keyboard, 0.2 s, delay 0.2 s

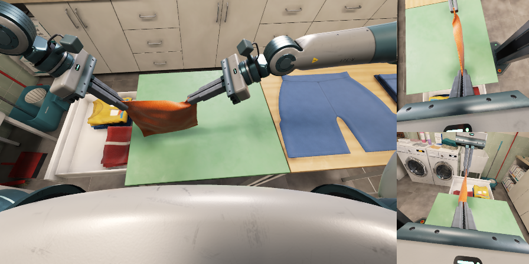R -19 386 310, -84 55 -6, -6 1 100, 3. L -239 398 295, 41 91 3, 7 0 -100, 3. Base. Head 0 63. Camera 1467, 0 89 45, 100 0 0

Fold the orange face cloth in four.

R> a1 f12 w17 L> a1 f12 w17
